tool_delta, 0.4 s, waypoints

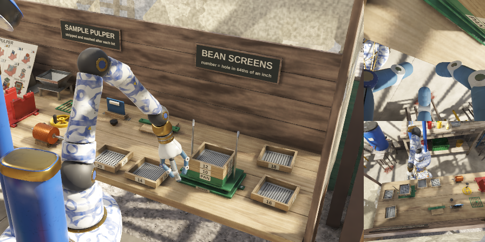R 11 948 1346, 30 95 -7, 85 -30 -43, 34, tips 0 -25 146, 21 13 146, -22 13 146. Base. Camera 1859, 1 47 88, 100 -3 0

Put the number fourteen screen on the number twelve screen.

R449440503541501460501t500500500i500500500m500500500 B500500500
